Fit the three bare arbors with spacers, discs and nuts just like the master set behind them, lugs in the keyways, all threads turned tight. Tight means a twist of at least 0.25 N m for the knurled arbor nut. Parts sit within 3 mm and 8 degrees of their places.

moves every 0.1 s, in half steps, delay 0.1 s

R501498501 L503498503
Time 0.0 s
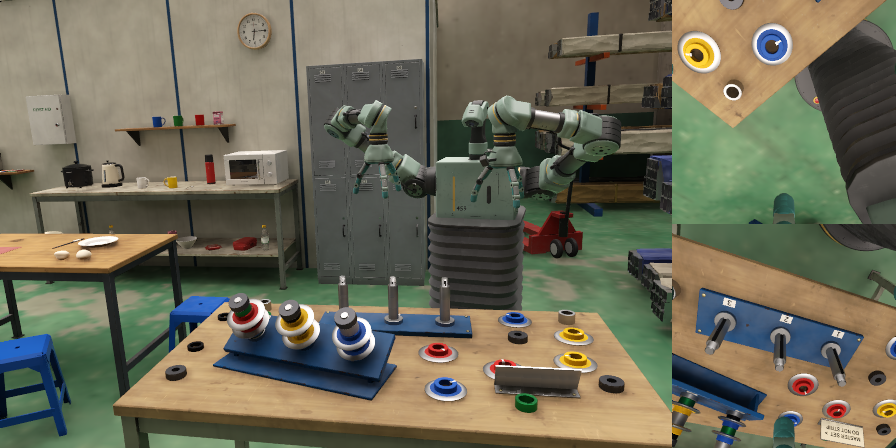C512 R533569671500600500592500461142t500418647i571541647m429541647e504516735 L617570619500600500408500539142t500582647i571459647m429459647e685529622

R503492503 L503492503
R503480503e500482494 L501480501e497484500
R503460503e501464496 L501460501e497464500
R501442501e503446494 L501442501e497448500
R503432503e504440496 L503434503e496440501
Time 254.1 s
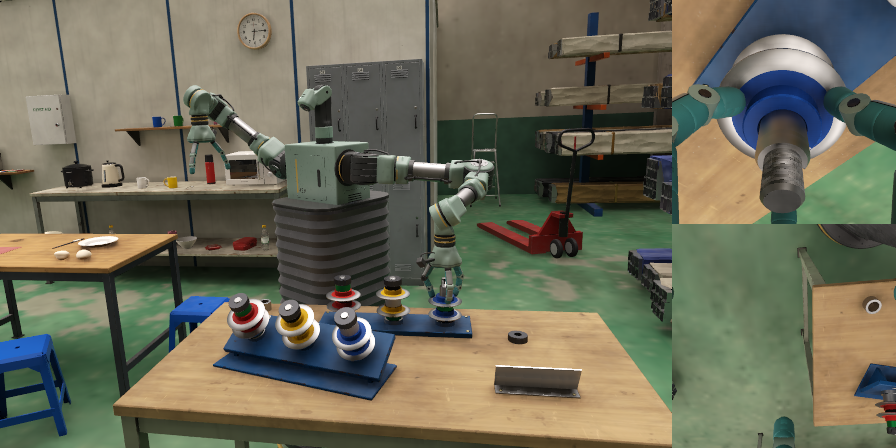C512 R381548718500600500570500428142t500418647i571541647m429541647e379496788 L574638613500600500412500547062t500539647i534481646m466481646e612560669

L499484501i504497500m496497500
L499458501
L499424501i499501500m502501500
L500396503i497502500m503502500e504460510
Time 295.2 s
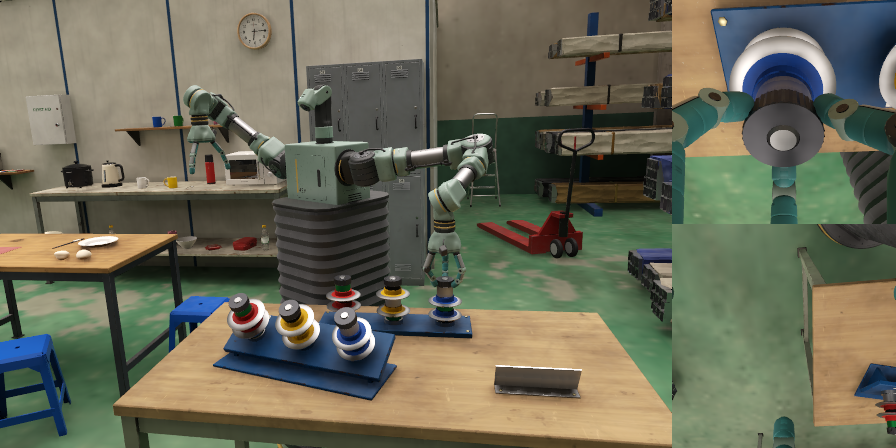C512 R381548718500600500570500428142t500418647i571541647m429541647e379495789 L574627612500600500402500481044t500529646i527485646m474485646e610540666

L501494504500644500500e491474489
L501494504500646500500
L501494504500646500500e491474489
L501494504500646500500i471516484m528517484
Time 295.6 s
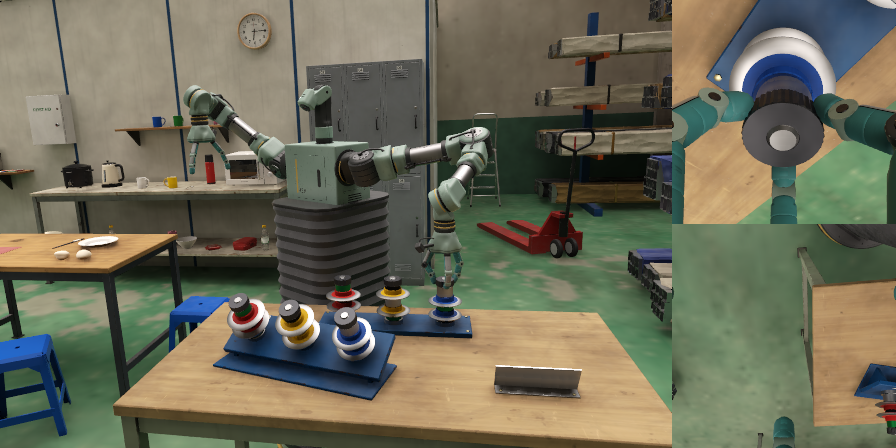C512 R382549718500600500570500428142t500418647i571541647m429541647e379495789 L574627613500600500420500560044t500529646i527485646m474485646e609535664

L501494504500644500500e490478487
L503494503500644500500
L501494501500638500500
L501492501500600500500
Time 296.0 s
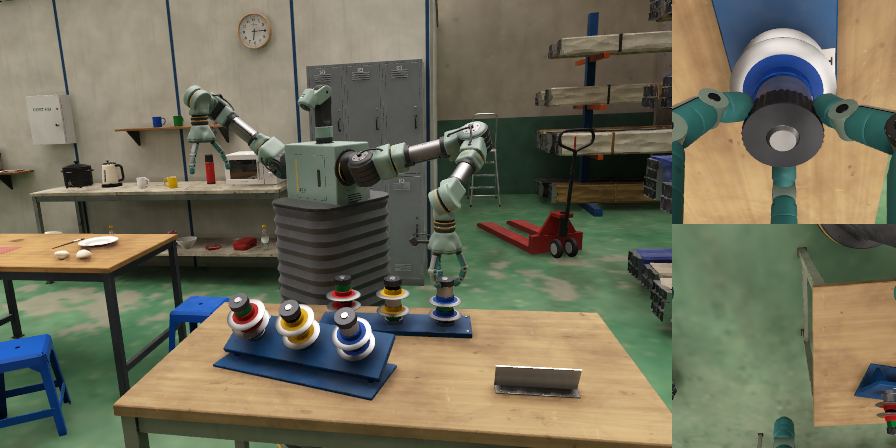C512 R381549718500600500570500428142t500418647i571541647m429541647e379495789 L574627613500600500489500599044t500529646i527485646m474485646e607531662

hold
hold
L500494503
hold
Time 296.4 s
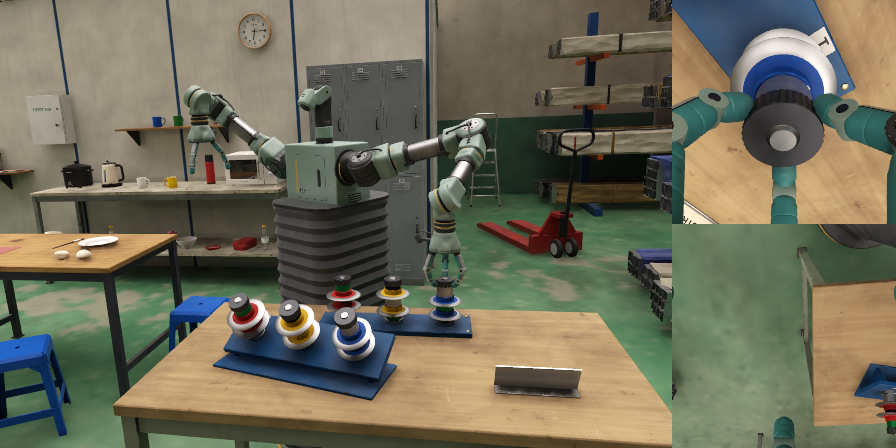C512 R382548718500600500570500428142t500418647i571541647m429541647e379495789 L574627613500600500522500597044t500529646i527485646m474485646e606528661

hold
L500494503500486500500t500488496i484509494m515509494e504508504
L500496503500466500500t500501500i499500500m501500500
L500496503500428500500t500502500i501499500m499500500
L500496503500396500500t500502500i502498500m498499500e509518508
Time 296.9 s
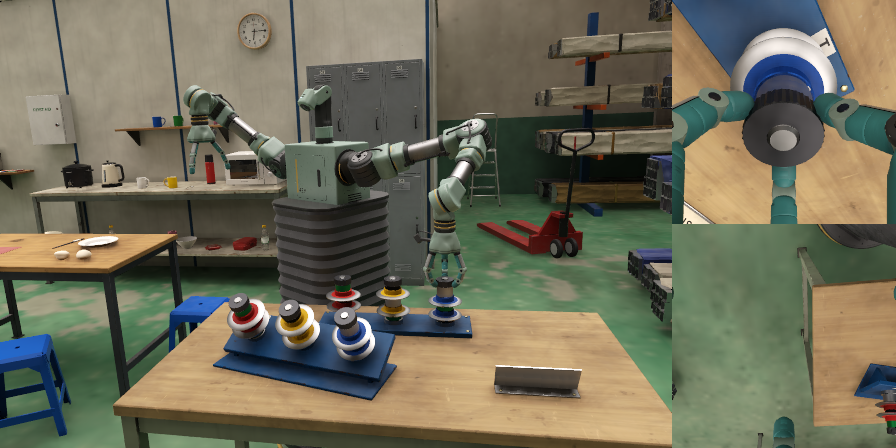C512 R382548718500600500570500428142t500418647i571541647m429541647e379495789 L574627613500600500516500599046t500530646i527485646m473484646e607529661

L501496504500374500500t500503500i502498500m497499500
L500498503500366500500t500506500i506496500m494497500e510526510
L500498503500364500500t500508500i506496500m494497500
L500498503500364500500t500505500e509530508
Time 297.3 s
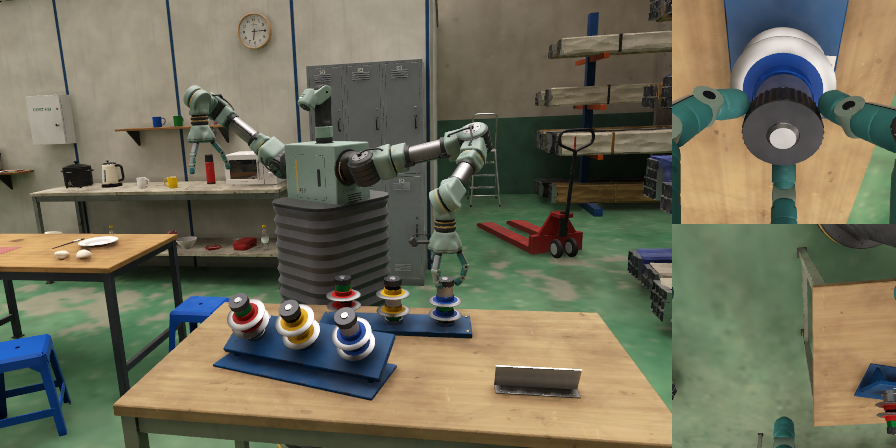C512 R381548718500600500570500428142t500418647i571541647m429541647e379495789 L574627613500600500454500589054t500535646i531483646m470483646e608532663

L500498503500362500500i502499500
L500496503500362500500e510528513
L500496503499362499500
L500496503500362500500e509530511
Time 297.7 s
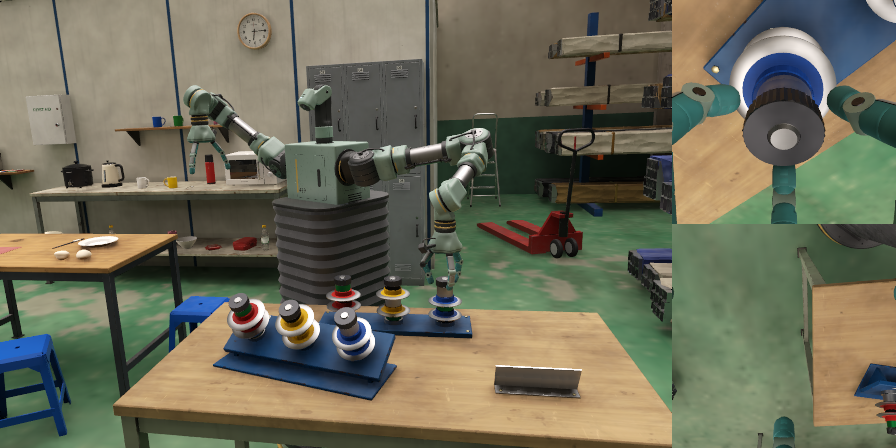C512 R382548718500600500570500428142t500418647i571541647m429541647e379495789 L574627613499600500405499531064t500540646i535480646m465480646e609536665

L500498503500362500500
L500498503500362500500e509536511
L500498503500362500500
L500498503500362500500e506538508
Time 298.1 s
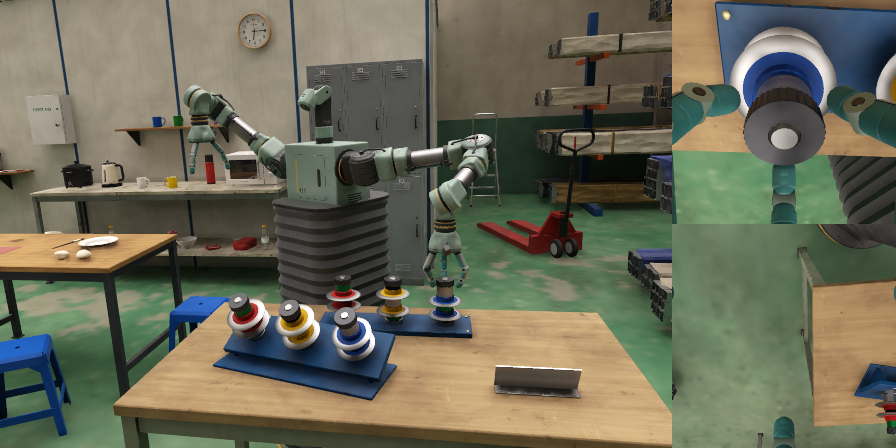C512 R381548718500600500570500428142t500418647i571541647m429541647e379495789 L574627613500600500411500454064t500540646i535480646m465480646e611541667

L500496503500364500500
L500496503500364500500e504536507
L500496503500362500500
L500496503500362500500e503544506
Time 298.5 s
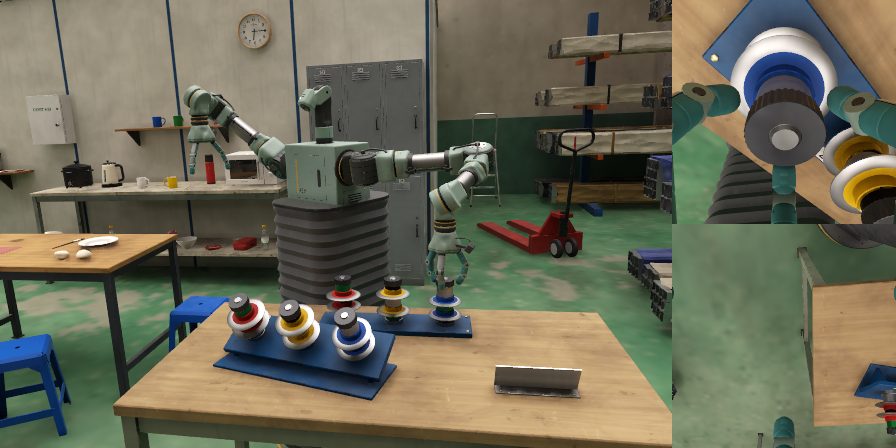C512 R381549718500600500570500428142t500418647i571541647m429541647e379495789 L574627613500600500469500405064t500540646i535480646m465480646e612547669

L500498503500362500500
L500498503500362500500
L500496503500362500500e499546504
L500496503500362500500
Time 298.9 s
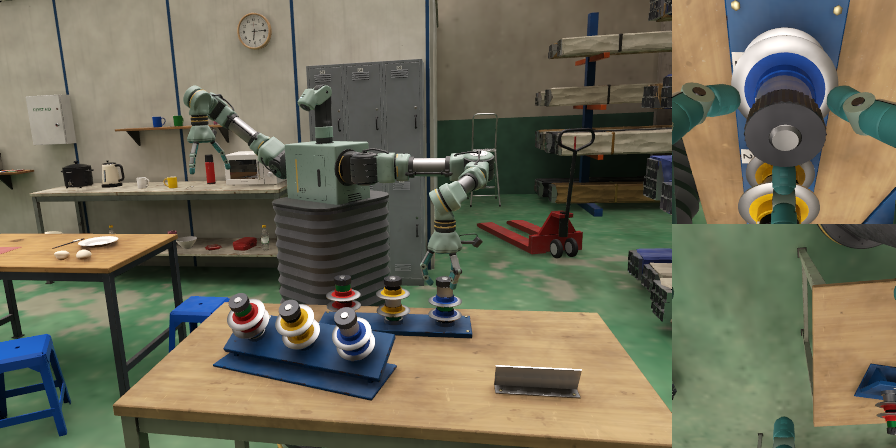C512 R381549718500600500570500428142t500418647i571541647m429541647e379495789 L574627613500600500546500411064t500540646i535480646m465480646e613554670

L500498503500362500500
L500498503500362500500e496544501
L500498503500364500500
L500498503500364500500e493552502
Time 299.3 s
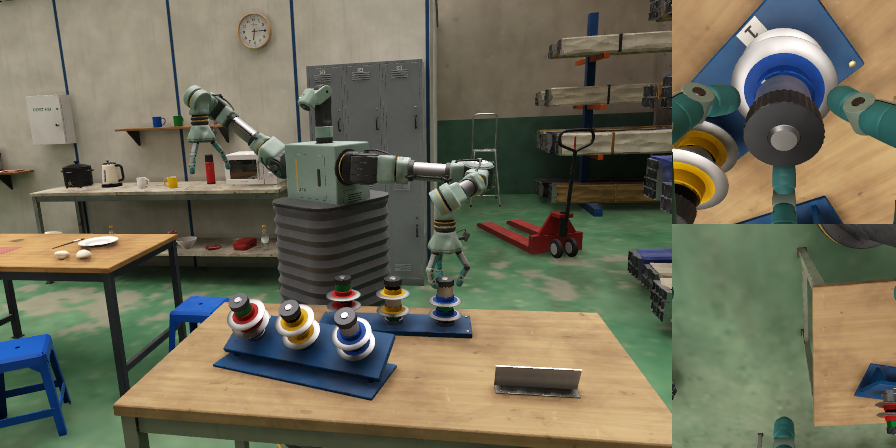C512 R382548718500600500570500428142t500418647i571541647m429541647e379495788 L574627613500600500595500470064t500540646i535480646m465480646e612561672

L500498503500362500500
L499496501500364500500
L500496503500374500500e490546499
L500498503500394500500t500497500i496502500m503502500
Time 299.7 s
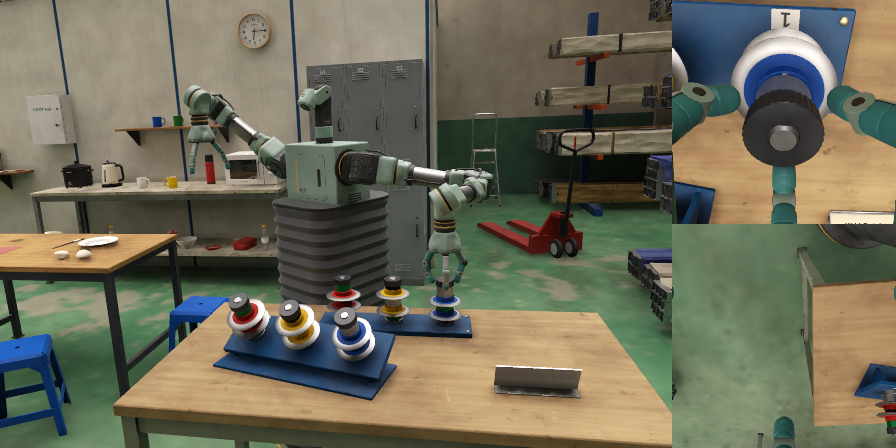C512 R381548718500600500570500428142t500418647i571541647m429541647e379495789 L574627613500600500589500546064t500540646i535480646m465480646e612569672

L500498503500442500500t500489500i490506500m510506500
L500498503500496500500i490506500
L500496503500558500500t500494499i492505498m508505498
L500496503500600500500t500486495i481511492m519511492e507464496
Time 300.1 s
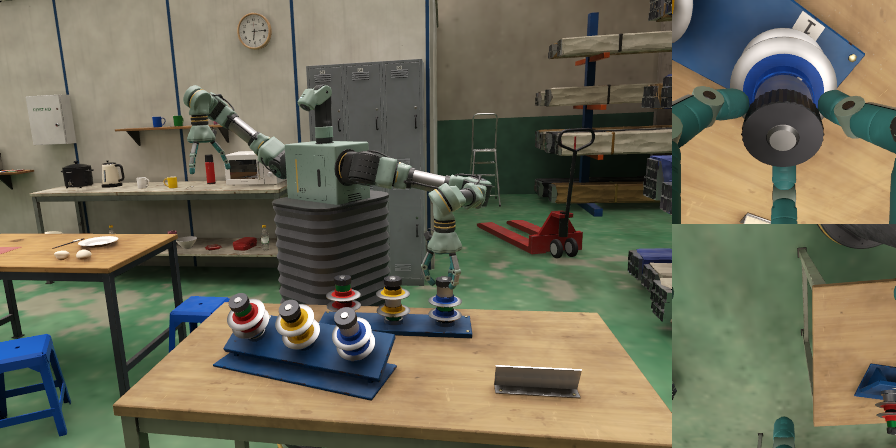C512 R381549718500600500570500428142t500418647i571541647m429541647e379495789 L574627613500600500563500578049t500532646i529484647m471484647e611573672

L500496503500626500500t500476490i470518483m531517483
L500496503500634500500t500475488i468519481m533518481
L500496503500638500500e507452496
L500494503500638500500t500476489m532517482
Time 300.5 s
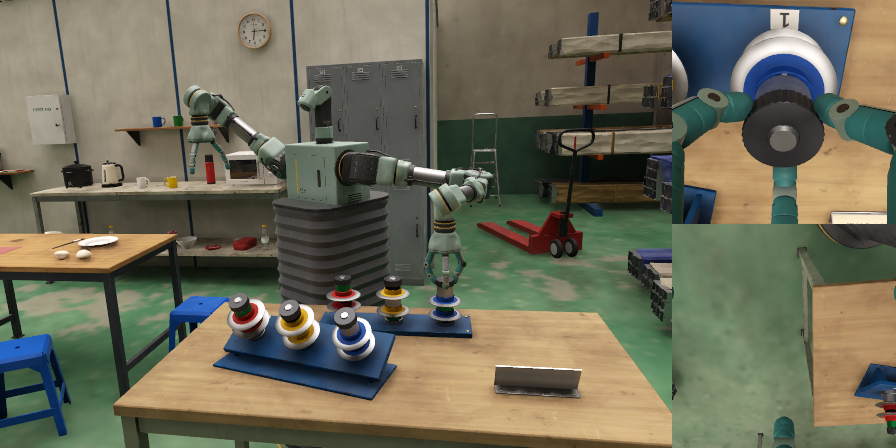C512 R382549718500600500570500428142t500418647i571541647m429541647e379495789 L574627613500600500596500526044t500530645i527485646m473485646e612566672

L499494504500638500500
L499494504500638500500e501452490
L499494504500638500500
L499494504500640500500e500460492
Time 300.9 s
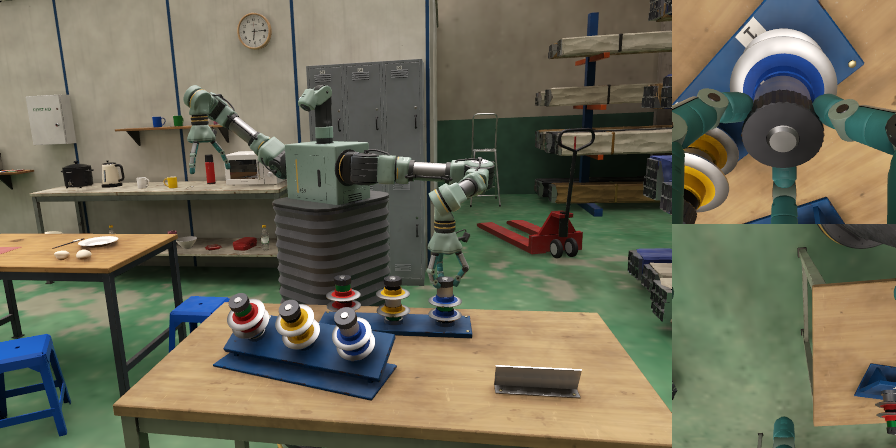C512 R382548718500600500570500428142t500418647i571541647m429541647e379495789 L574628612500600500587500450044t500529645i526485646m473485646e612558671

L499494504500640500500
L500494506500640500500e498462493
L500494506500638500500
L500494506500638500500
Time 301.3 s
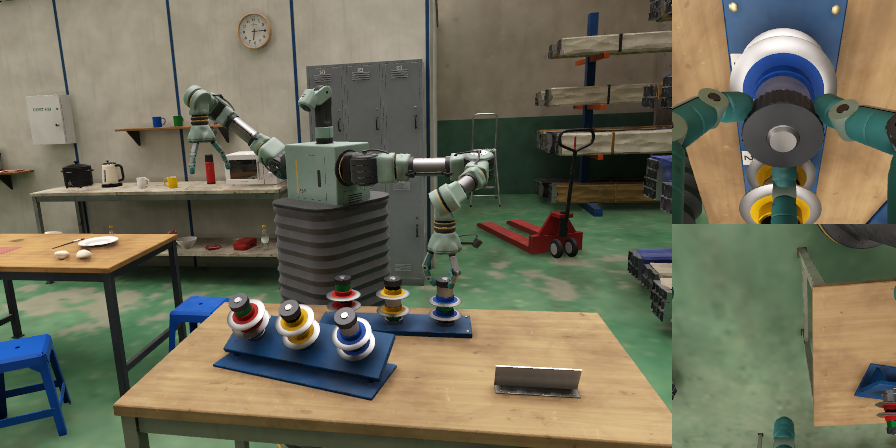C512 R382548718500600500570500428142t500418647i571541647m429541647e379496789 L574628612500600500525500403044t500529645i527485646m473485646e612551669

L500494506500638500500e496462490
L500494506500638500500
L501494504500638500500e493468487
L501494504500640500500
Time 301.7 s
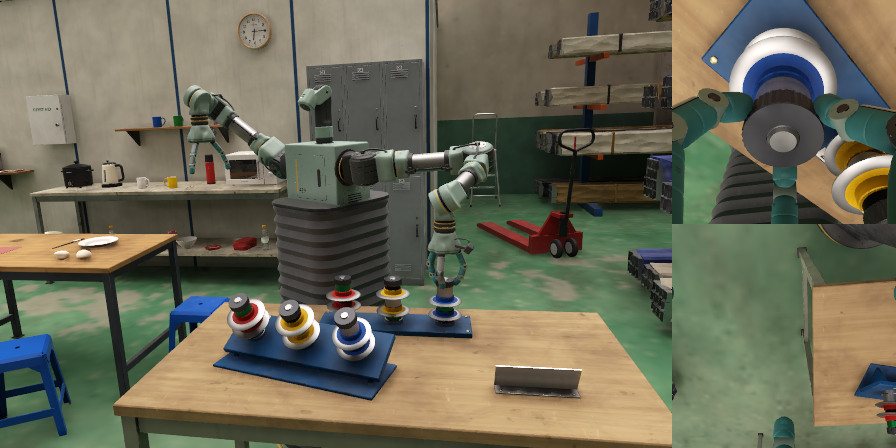C512 R381548718500600500570500428142t500418647i571541647m429541647e379495789 L574628612500600500450500414044t500530645i526485646m473485646e612545668

L501494504500640500500e491470486
L501494504500640500500
L500494506500640500500i470520481m534515481e494472492
L502494507500640500500i472522482m535513481
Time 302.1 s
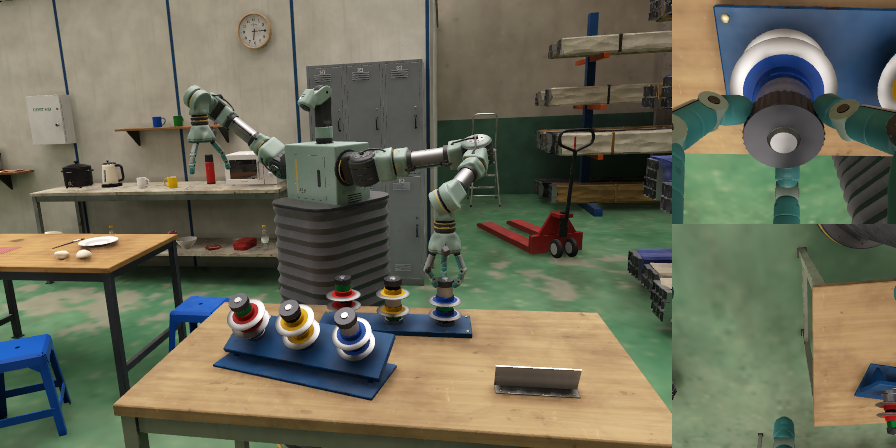C512 R381548718500600500570500428142t500418647i571541647m429541647e379495789 L574628612500600500403500475044t500530645i524483646m471487646e610540666

L501494504500640500500i474526482m537508481
L501492504500642500500t500477490i478531482m538500483e491472489
L503492503499642499500t500478490i481534483m537496484e490476487
L499492499499644501500t500479491i484537484m532492488e491478489
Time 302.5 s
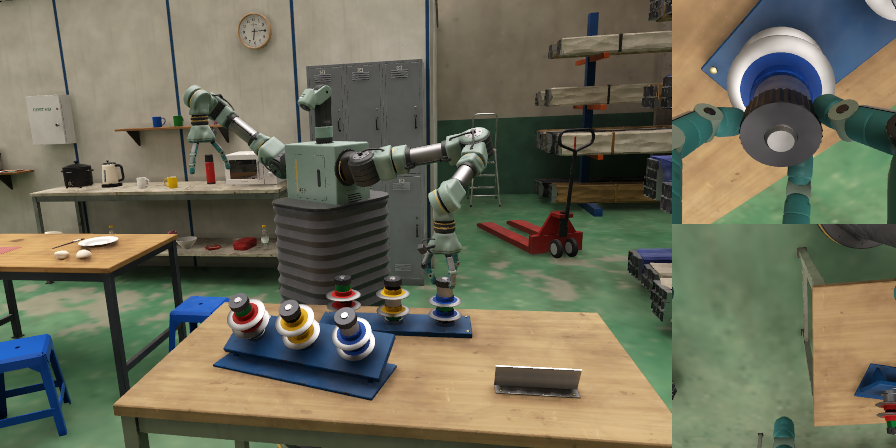C512 R381548718500600500570500428142t500418647i571541647m429541647e379495789 L574628613500600501413500550043t500529645i519474645m473497644e609535664

L496492496499644501500t500480492i488541485m528488491e490474487
L491492495499638501500i490543485m523484494e490476487
L486492495499600501500t499484494i494542488m518485496
L479492499499558501500t500486495i493526493m511505495
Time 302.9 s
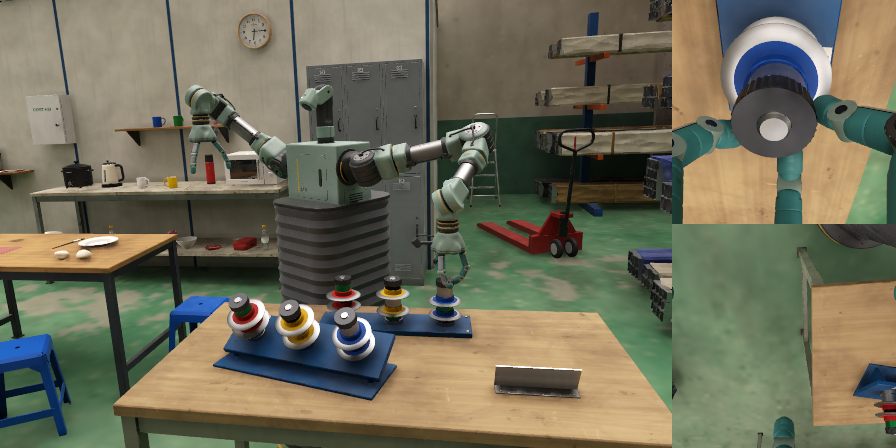C512 R383548718500600500570500429142t500418647i571541647m429541647e379495788 L577628613501600501473500596036t500528645i511471643m483491642e608531663

Lt500488496i500523496m505511496
Lt500488496i506520498m500512498
Lt500488496i510518500m501509498
Lt500489497i511517501m501507499
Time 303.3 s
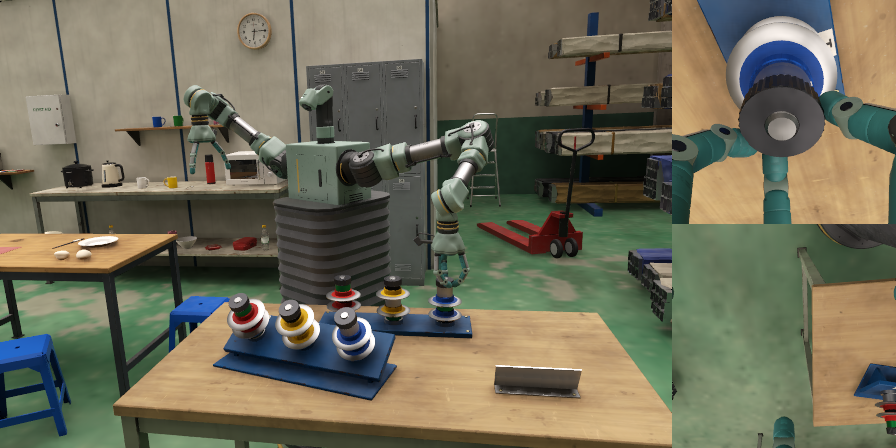C512 R382548718500600500570500428142t500418647i571541647m429541647e379496789 L576628612501600501497499600037t500533646i503474641m485484643e607530661

L483492512t500494498i503505500m501503499
Lt500499500i499500500m501499500
L485490510499500501500t500501500i501500500m500499500
Lt500503500i503500500m500499499
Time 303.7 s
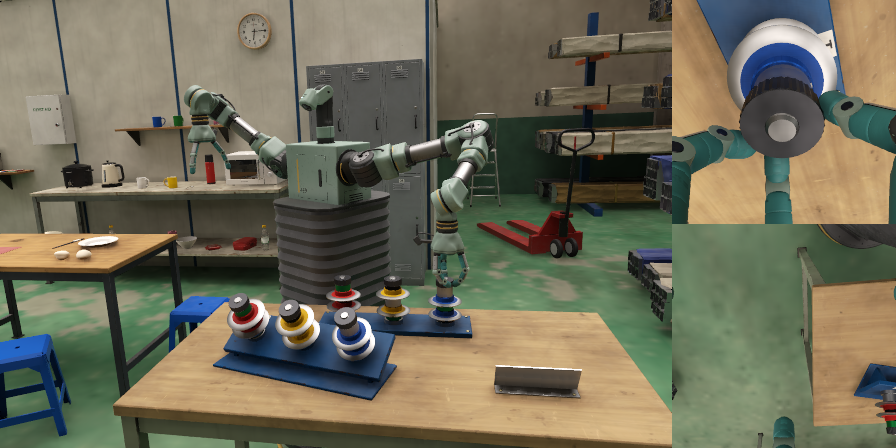C512 R382548718500600500570500428142t500418647i571541647m429541647e379496789 L576627612501600500498500600041t500533646i503472640m482483644e607529662

Lt500503500i504500500m500499499
Lt500508500i512497502m494498500
Lt500508500i526503504m490498500
Lt500504500i529503504m488498500
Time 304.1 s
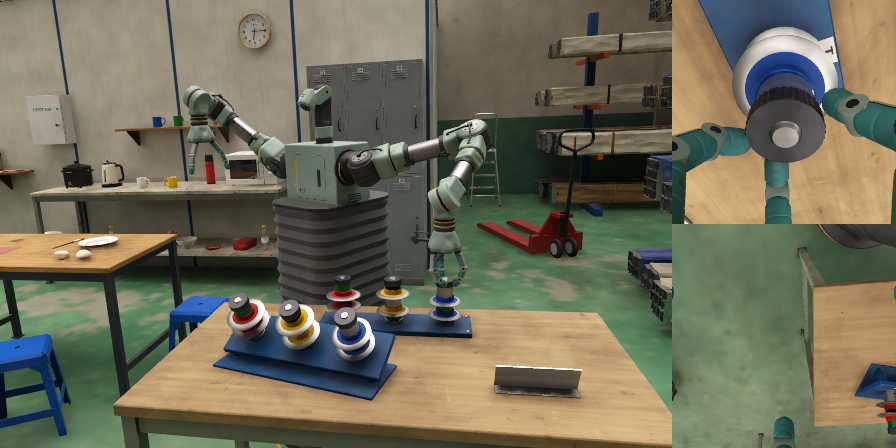C512 R381549719500600500570500428142t500418647i571541647m429541647e379496789 L574627612500600500498500600051t500537646i509470641m476479645e607529662

Li522507503m489500501
Li509506502m495500501
L501498501t500499500m499501501
L501498501
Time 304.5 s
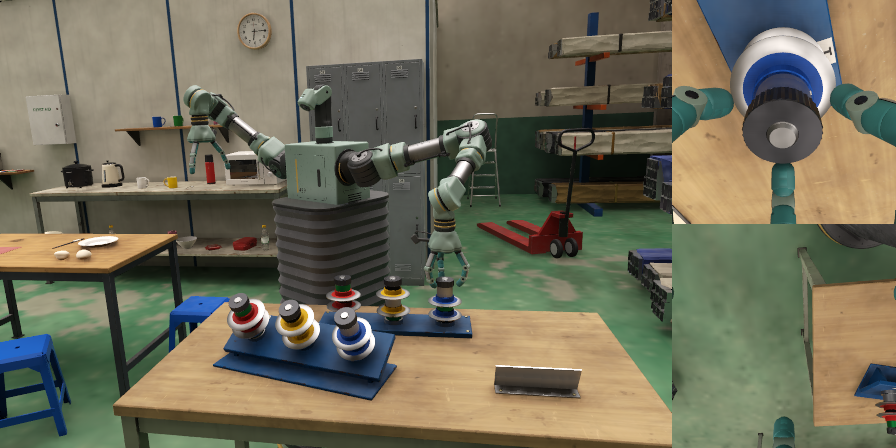C512 R382548718500600500570500428142t500418647i571541647m429541647e379495789 L574627613500600500498500600069t500542647i536476646m464479646e607529662

L503498503
Li499501500
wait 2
L500474503500498500500
L499448504500496500500
